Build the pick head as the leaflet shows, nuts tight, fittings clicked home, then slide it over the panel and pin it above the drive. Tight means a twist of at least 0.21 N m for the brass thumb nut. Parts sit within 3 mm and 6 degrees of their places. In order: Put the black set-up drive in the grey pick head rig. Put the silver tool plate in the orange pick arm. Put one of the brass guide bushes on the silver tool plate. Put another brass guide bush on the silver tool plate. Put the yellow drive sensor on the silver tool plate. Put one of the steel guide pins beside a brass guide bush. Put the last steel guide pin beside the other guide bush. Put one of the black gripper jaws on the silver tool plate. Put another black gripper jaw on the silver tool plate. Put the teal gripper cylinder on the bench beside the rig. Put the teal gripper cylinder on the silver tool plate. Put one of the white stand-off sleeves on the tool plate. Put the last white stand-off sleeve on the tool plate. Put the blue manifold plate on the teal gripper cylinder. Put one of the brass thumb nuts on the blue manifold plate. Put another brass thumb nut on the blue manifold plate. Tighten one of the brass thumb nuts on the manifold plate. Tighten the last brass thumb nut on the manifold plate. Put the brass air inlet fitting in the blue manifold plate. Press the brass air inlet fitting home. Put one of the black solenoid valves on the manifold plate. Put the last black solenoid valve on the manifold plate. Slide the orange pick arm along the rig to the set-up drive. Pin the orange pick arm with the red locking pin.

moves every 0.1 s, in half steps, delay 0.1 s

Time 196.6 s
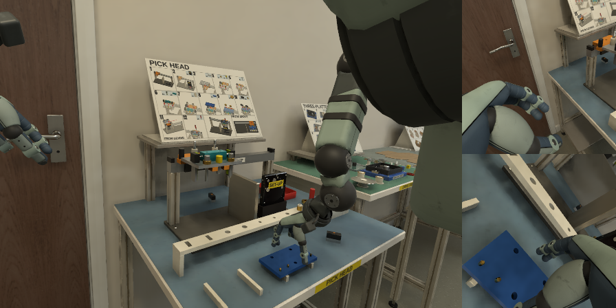C512 R540591397501600500441501581080t513493604i520585606m505585605r492533555e570481402 L436524341547582533558499418030t512482604i520439605m506439605r491466555e470446264

R504526502
R504528502
R503520501
R503510501
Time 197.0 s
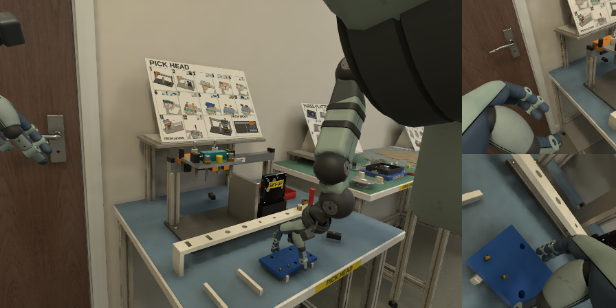C512 R540596397501600500441501581080t513493604i520585606m505585605r492533555e570486402 L436524341547582533558499418030t512482604i520439605m506439605r491466555e470446264

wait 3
Rt500505500i500498500m500497500
R502500499t500506500i500496500m500495500
Rt500506500
Rt500505500i500496500m500495500
